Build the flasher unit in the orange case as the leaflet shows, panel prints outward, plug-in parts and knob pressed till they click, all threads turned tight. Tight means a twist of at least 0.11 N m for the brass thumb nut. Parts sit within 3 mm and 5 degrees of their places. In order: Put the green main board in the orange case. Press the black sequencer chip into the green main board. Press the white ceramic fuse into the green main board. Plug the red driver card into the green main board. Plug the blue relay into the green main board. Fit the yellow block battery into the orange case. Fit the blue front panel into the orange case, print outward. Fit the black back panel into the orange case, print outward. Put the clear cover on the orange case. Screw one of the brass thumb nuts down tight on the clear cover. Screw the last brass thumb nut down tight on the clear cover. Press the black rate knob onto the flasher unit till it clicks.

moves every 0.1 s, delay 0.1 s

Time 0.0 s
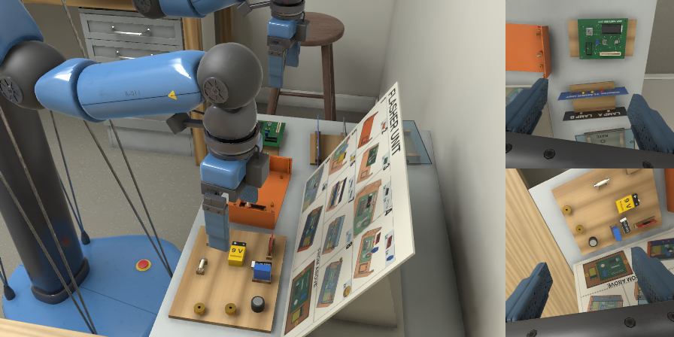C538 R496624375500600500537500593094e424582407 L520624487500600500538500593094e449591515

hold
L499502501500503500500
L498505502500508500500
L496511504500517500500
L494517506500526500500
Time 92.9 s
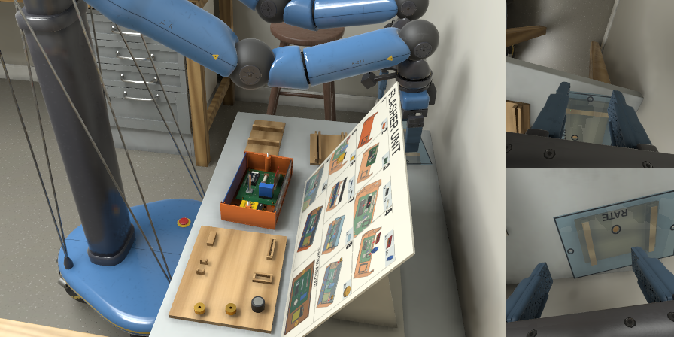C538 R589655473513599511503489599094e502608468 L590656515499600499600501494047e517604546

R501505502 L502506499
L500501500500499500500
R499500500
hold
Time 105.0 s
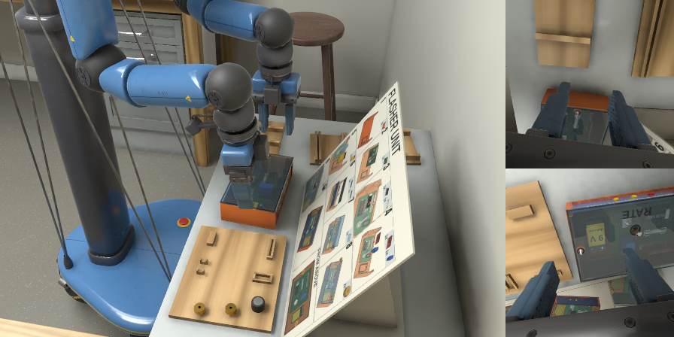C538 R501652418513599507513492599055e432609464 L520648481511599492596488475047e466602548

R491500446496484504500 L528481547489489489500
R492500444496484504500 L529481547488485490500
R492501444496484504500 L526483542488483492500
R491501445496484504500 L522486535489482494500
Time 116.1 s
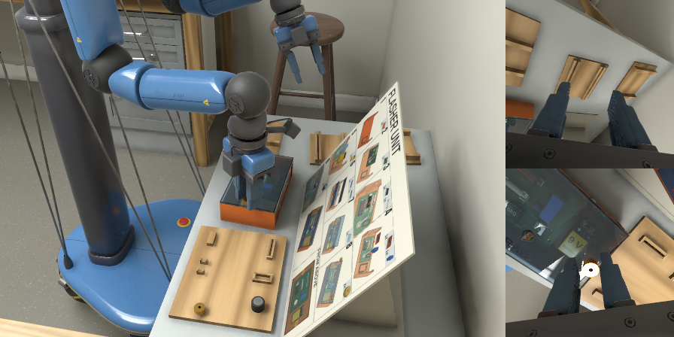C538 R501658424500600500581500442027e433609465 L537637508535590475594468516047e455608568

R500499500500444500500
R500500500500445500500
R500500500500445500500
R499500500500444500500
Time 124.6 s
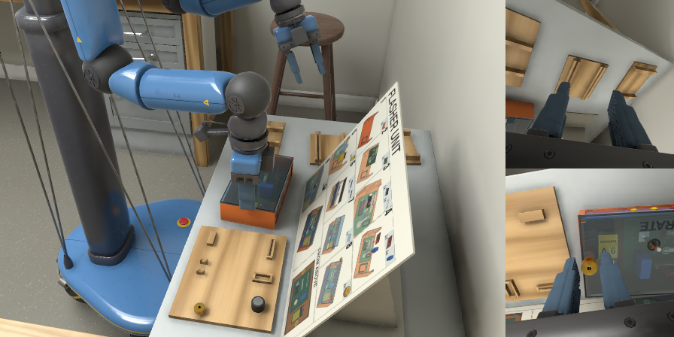C538 R501659424500600500493500600027e433609465 L537637508535590475594468516047e455608568

R500499500500444500500
R500500500500444500500
R500500500500445500500
R500500500500445500500
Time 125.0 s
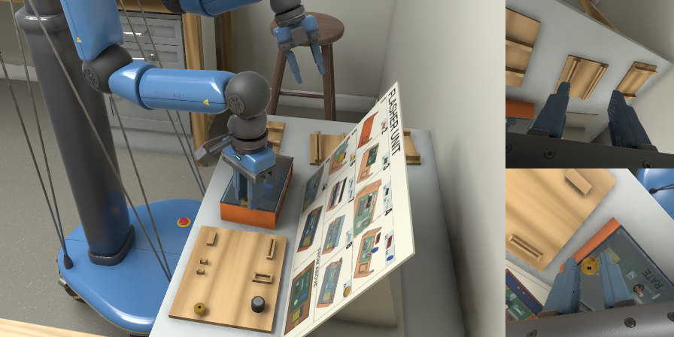C538 R501658424500600500420500560027e433609465 L537637508535590475594468516047e455608568

R500500500500445500500
R499500500500445500500
R499499500500445500500
R500499500500457500483
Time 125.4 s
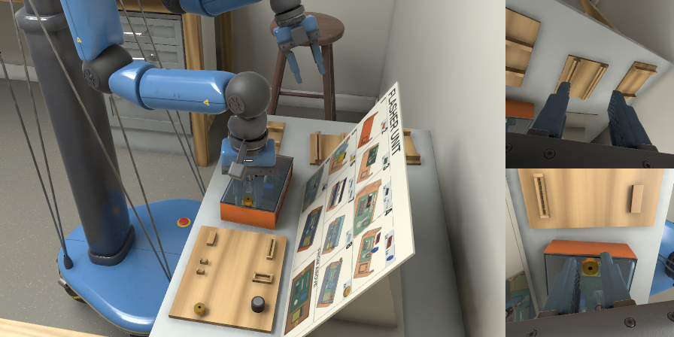C538 R501658424500600500405500470027e433609465 L537637508535590475594468516047e455608568

R500500500500480500500
hold
hold
hold
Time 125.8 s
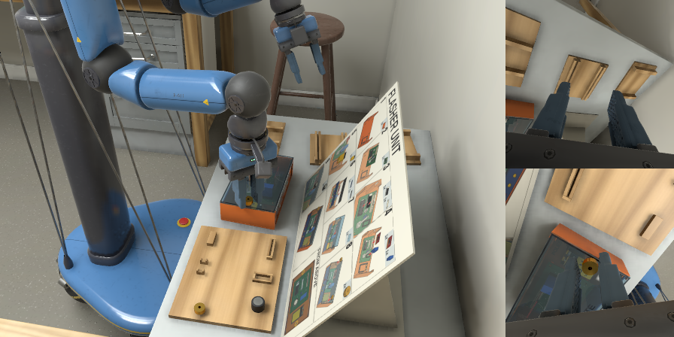C538 R501658424500600500411500454016e433609465 L537637508535590475594468516047e455608568

hold
R500500500500512500493
R500500500500535500500
R500500500500550500500
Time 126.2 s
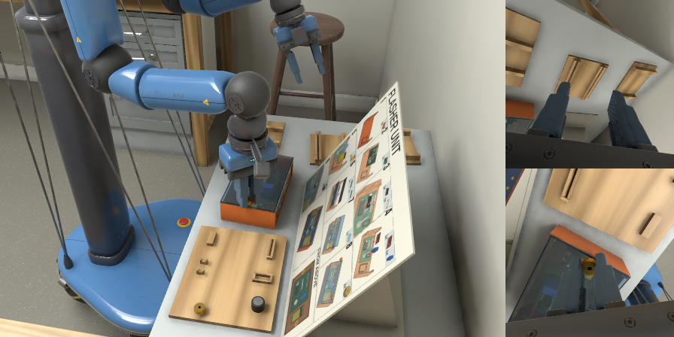C538 R501658424500600500405500468016e433609465 L537637508535590475594468516047e455608568

R500500500500554500500
R500501500500555500500
R500501500500555500500
R500500500500555500500
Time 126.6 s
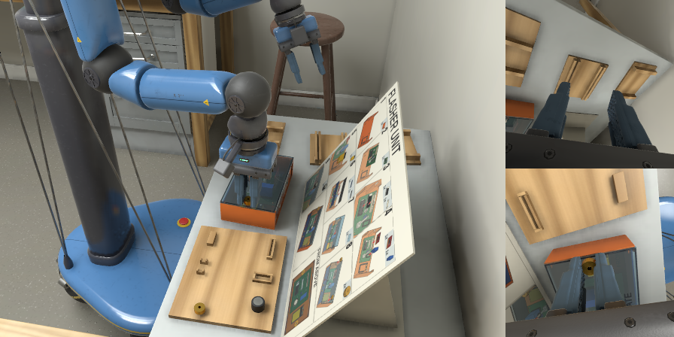C538 R501658424500600500418500557016e433609465 L537637508535590475594468516047e455608568

R500500500500556500500
R500500501500555500500
R500500501500555500500
R500500501500555500500
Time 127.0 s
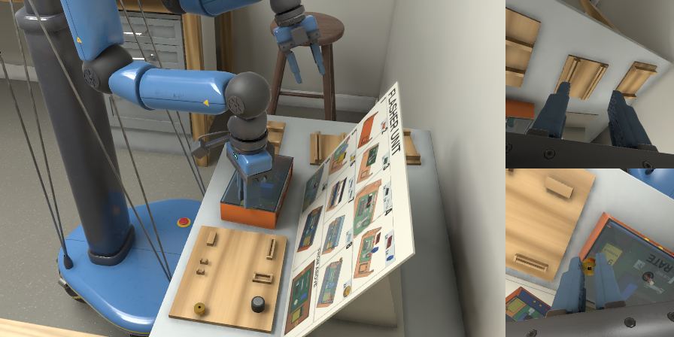C538 R501659424500600500478500597016e433609465 L537637508535590475594468516047e455608568

R499500501500555500500
R499500501500555500500
R500500501500555500500
R500500501500555500500
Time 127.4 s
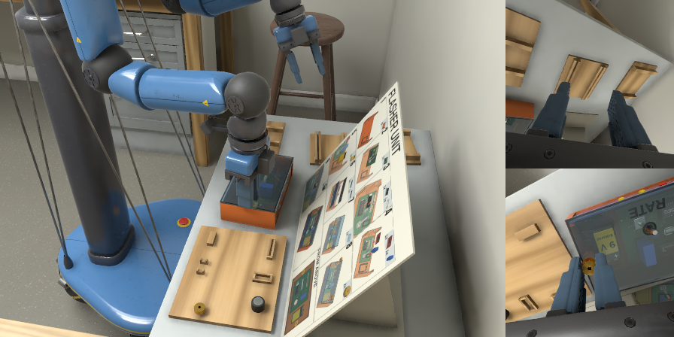C538 R501659424500600500566500575016e433609465 L537637508535590475594468516047e455608568

R500500501500555501500
R500500501500555501500
R500500501500555500500
R500500501500555500500
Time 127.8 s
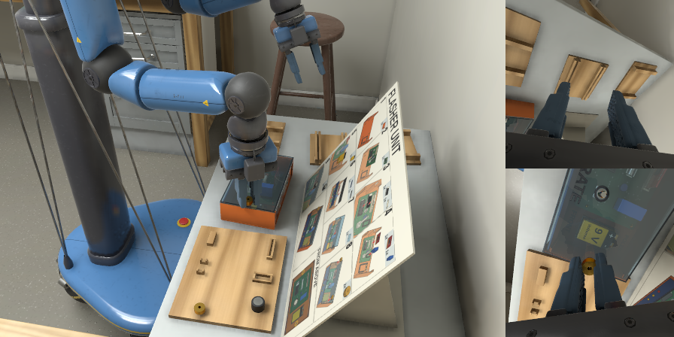C538 R501659424500600500599500511016e433609465 L537637508535590475594468516047e455608568

R500500501500555500500
R500500501500555500500
R500500501500555500500
R500500501500556500500
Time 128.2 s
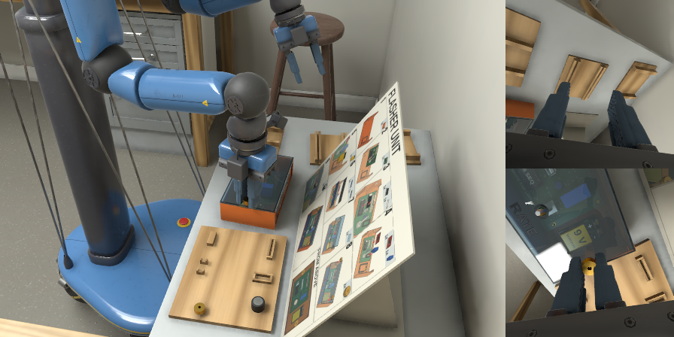C538 R500659424500600500574500433016e433609465 L537637508535590475594468516047e455608568

R501500501500556500500
R501500501500555501500
R501500501500555501500
R501500501500542500500
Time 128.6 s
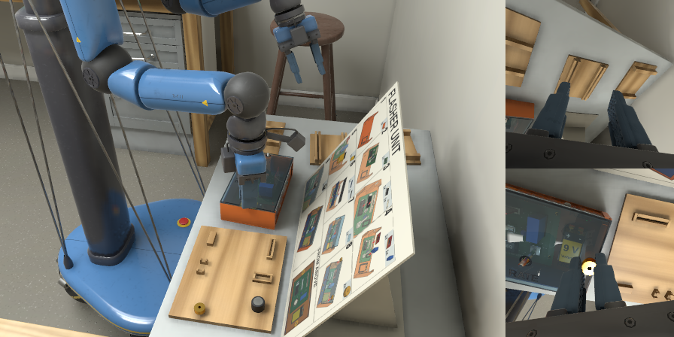C538 R500659424500600500499500400016e433609465 L537637508535590475594468516047e455608568

R501500501500520500500
hold
hold
R500500500500500500500
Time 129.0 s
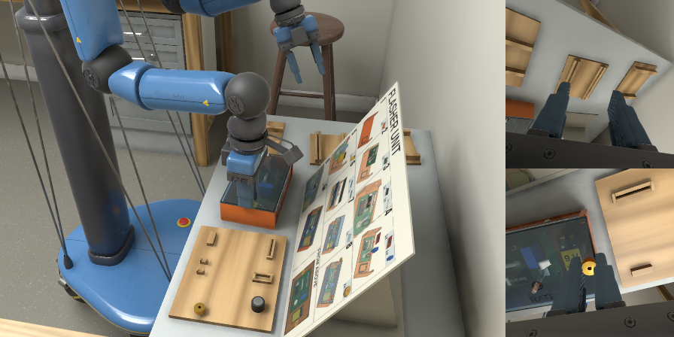C538 R500659424500600500470500405016e433609465 L537637508535590475594468516047e455608568

hold
hold
hold
R500500500500500500511
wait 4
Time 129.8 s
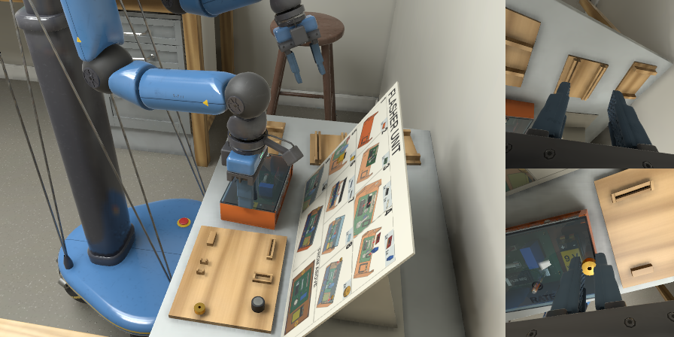C538 R500659424500600500470500405027e433609465 L537637508535590475594468516047e455608568

hold
R500499500500498500500
R500499501500480500500
R501499501500458500500
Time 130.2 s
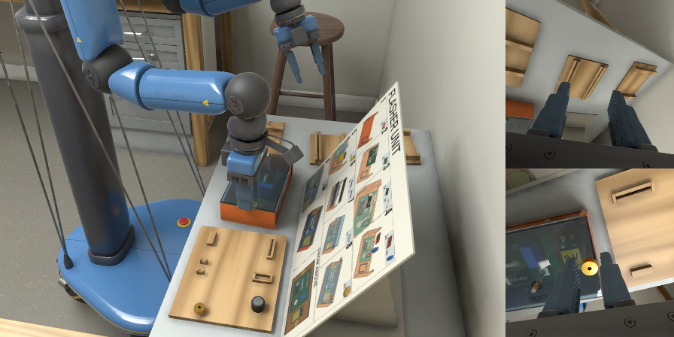C538 R501659424500600500483500401027e433609465 L537637508535590475594468516047e455608568

R500499500500448500500
R500500500500445500500
R500500500500445500500
R500500500500445500500
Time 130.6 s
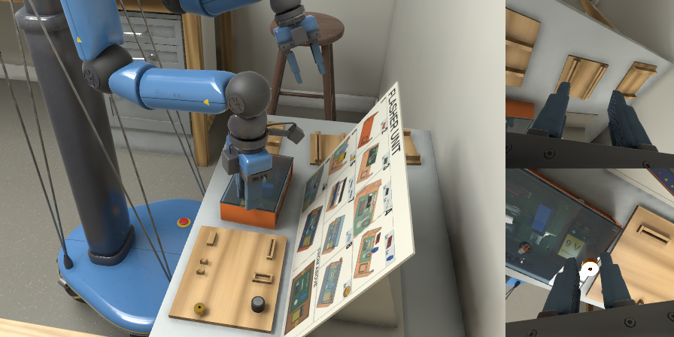C538 R501658424500600500560500420027e433609465 L537637508535590475594468516047e455608568

R500500500501445500500
R500500500501445500500
R500499500500445500500
R499499500500445500500
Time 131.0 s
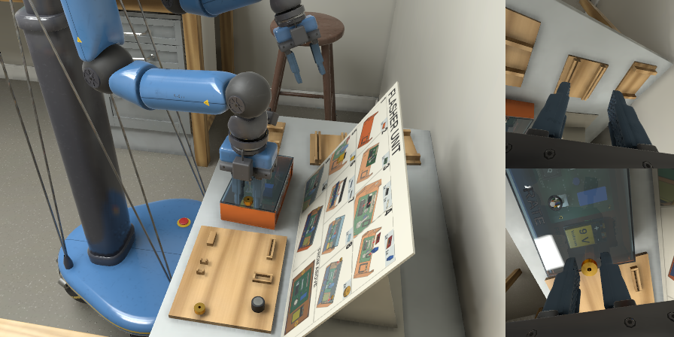C538 R501658424500600500600500492027e433609465 L537637508535590475594468516047e455608568

R499500500500445500500
R500500500500445500500
R500500500500444500500
R500500500500444500500
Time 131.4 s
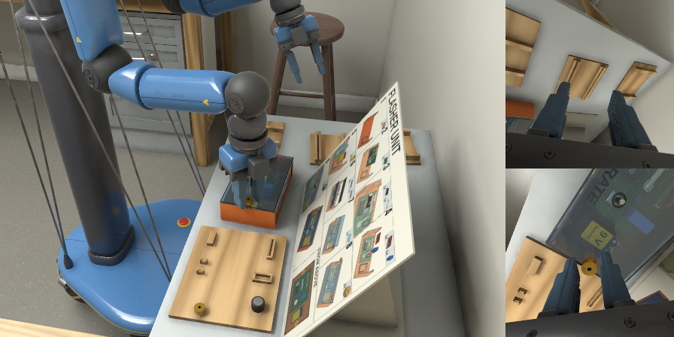C538 R501658424500600500572500570027e433609465 L537637508535590475594468516047e455608568

R500500500500445500500
R500499500500445500500
R500499500500445500500
R500500500500445500500
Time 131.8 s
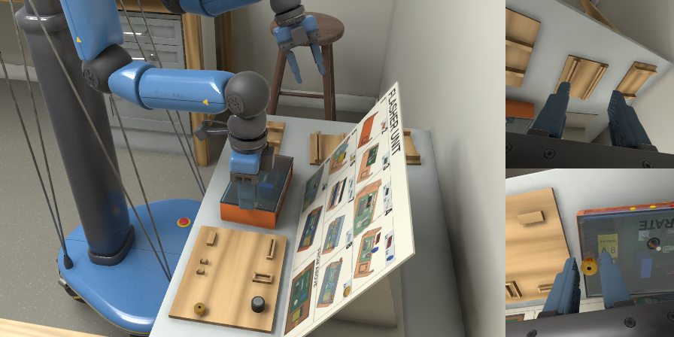C538 R501658424500600500496500600027e433609465 L537637508535590475594468516047e455608568

R500500500500445500500
R500500500500445500500
R500500500500445500500
R500500500500445500500
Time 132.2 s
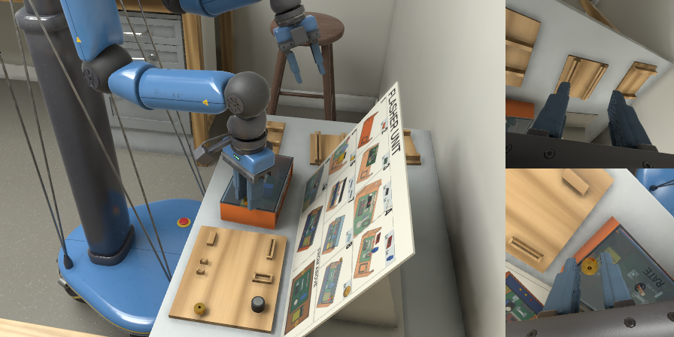C538 R501659424500600500422500563027e433609465 L537637508535590475594468516047e455608568

R500499500500445500500
R500499500500445500500
R500500500500444500500
R500500500500446500483
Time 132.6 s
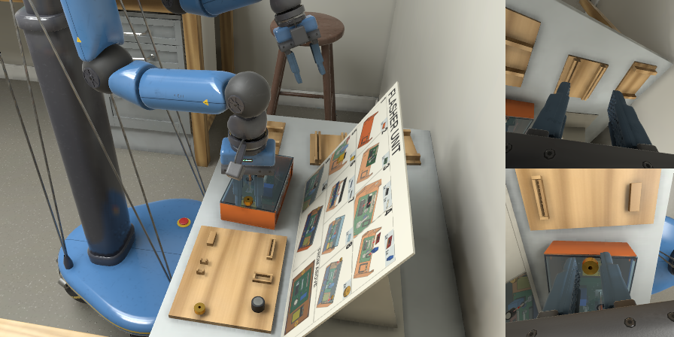C538 R501658424500600500401500484027e433609465 L537637508535590475594468516047e455608568

R500500500500464500500
R499499500500486500500
hold
R500499501500502500500
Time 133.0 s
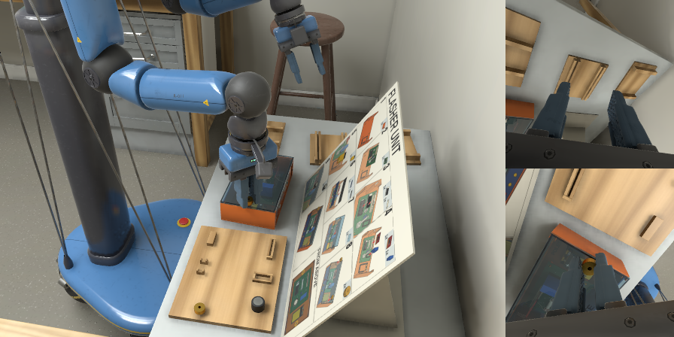C538 R501658424500600500412500453016e433609465 L537637508535590475594468516047e455608568

R500500501500519500500
R500500501500541500493
R500500500500553500500
R500500500500555500500
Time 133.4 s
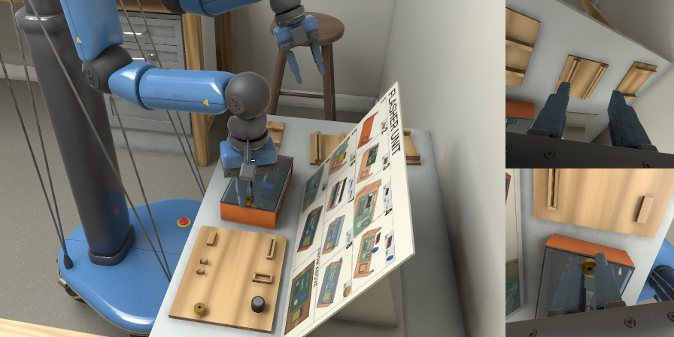C538 R501658424500600500400500503016e433609465 L537637508535590475594468516047e455608568

R500500500500555500500
R500500501500556500500
R500500501500556500500
R500500501500555500500
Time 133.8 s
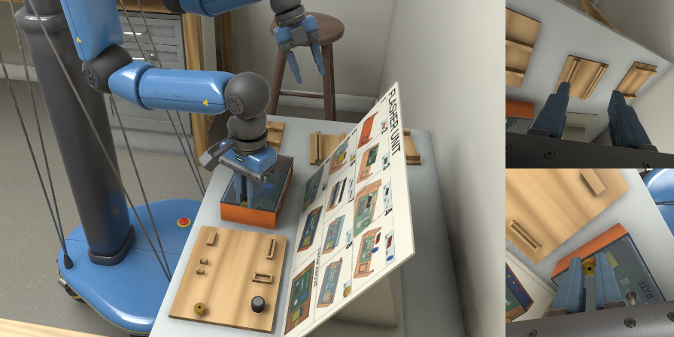C538 R501659424500600500436500577016e433609465 L537637508535590475594468516047e455608568

R500500500500555500500
R500500500500555500500
R500500500500555501500
R500500500500555501500
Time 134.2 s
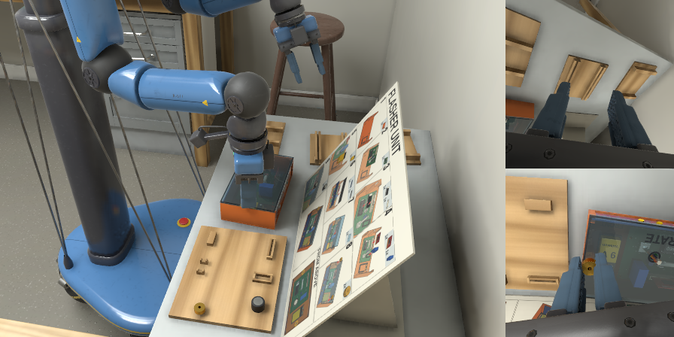C538 R501659424500600500515500599016e433609465 L537637508535590475594468516047e455608568

R500500500500556500500
R500500501500556500500
R500500500500555500500
R500500500500555500500
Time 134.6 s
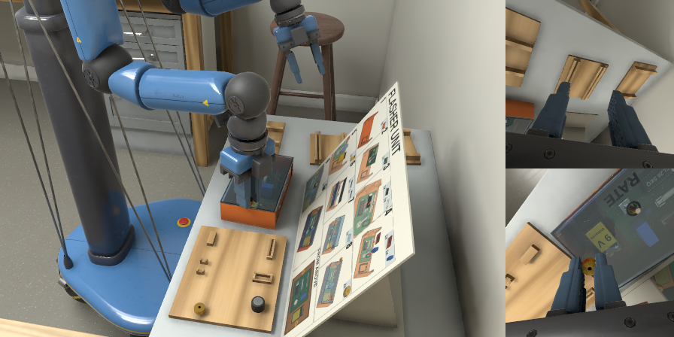C538 R501659424500600500589500545016e433609465 L537637508535590475594468516047e455608568

R500500500500555500500
R500500500500555500500
R500500500500555501500
R500500500500556501500
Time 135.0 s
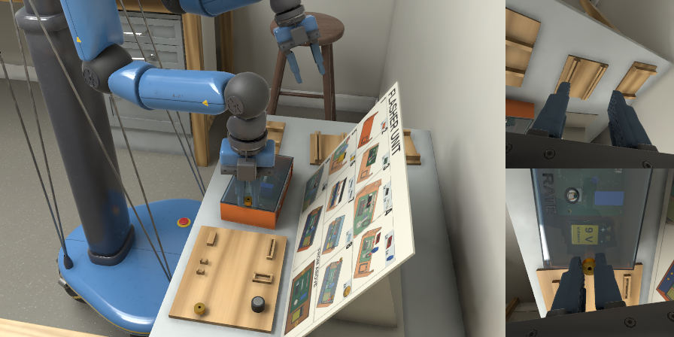C538 R501659424500600500596500473016e433609465 L537637508535590475594468516047e455608568

R500500500500556500500
R500500500500555500500
R500500500500555500500
R500500500500555500500
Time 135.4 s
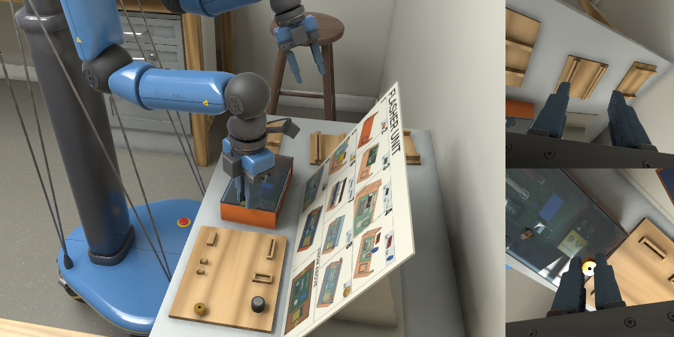C538 R501659424500600500534500406016e433609465 L537637508535590475594468516047e455608568

R500500500500555501500
R500500500500554501500
R500500500500536500500
R500500500500514500500
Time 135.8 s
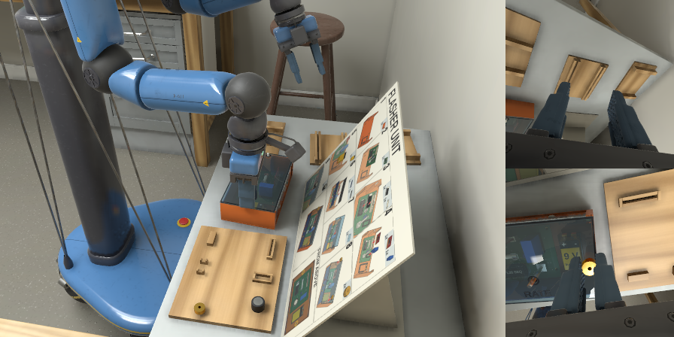C538 R501659424500600500471500404016e433609465 L537637508535590475594468516047e455608568

hold
hold
R500500500500500500511
hold
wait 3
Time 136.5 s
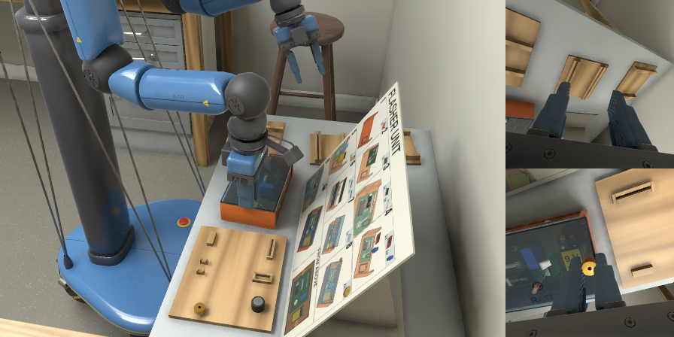C538 R501659424500600500470500405027e433609465 L537637508535590475594468516047e455608568

hold
R500499501500498500500
R500499501500481500500
R500499500500459500500
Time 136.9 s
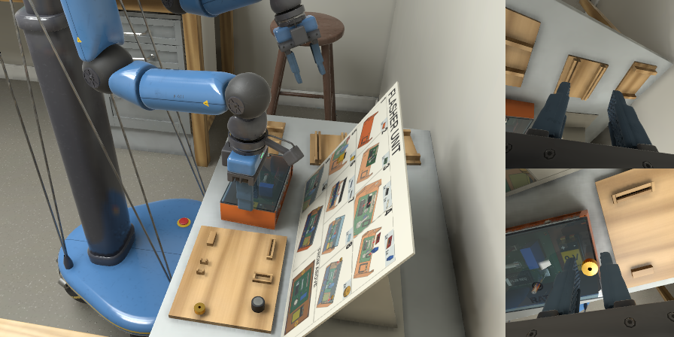C538 R501659424500600500482500402027e433609465 L537637508535590475594468516047e455608568

R500499500500448500500
R500499500500445500500
R499500500500445500500
R499500500500445500500
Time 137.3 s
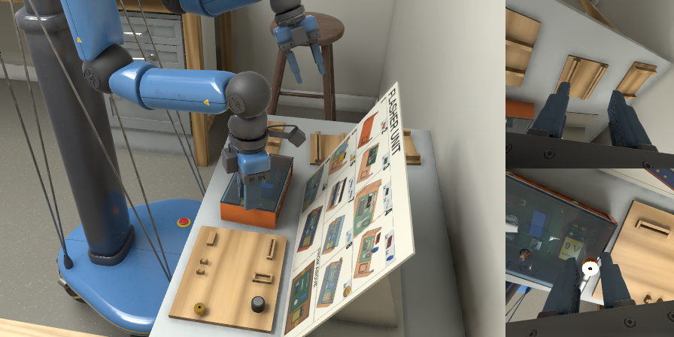C538 R501658424500600500560500420027e433609465 L537637508535590475594468516047e455608568

R500500500500445500500
R500500500500445500500
R500500500500445500500
R500500500501444500500
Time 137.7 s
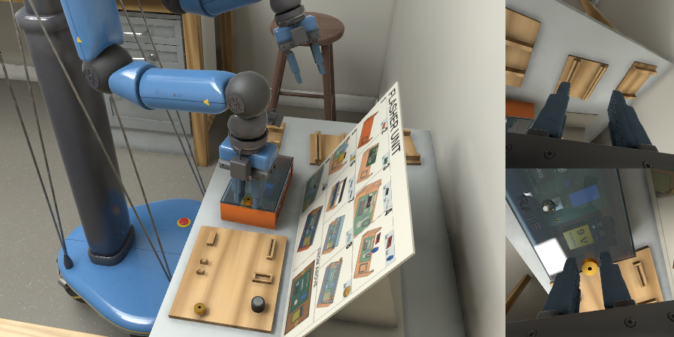C538 R501658424500600500600500491027e433609465 L537637508535590475594468516047e455608568

R500499500501444500500
R500499500500445500500
R500500500500445500500
R500500500500445500500
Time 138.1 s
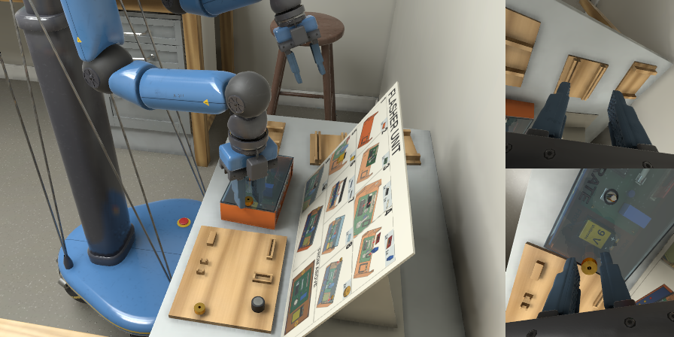C538 R501658424500600500572500569027e433609465 L537637508535590475594468516047e455608568

R500500500500445500500
R500500500500445500500
R499500500500445500500
R499499500500445500500
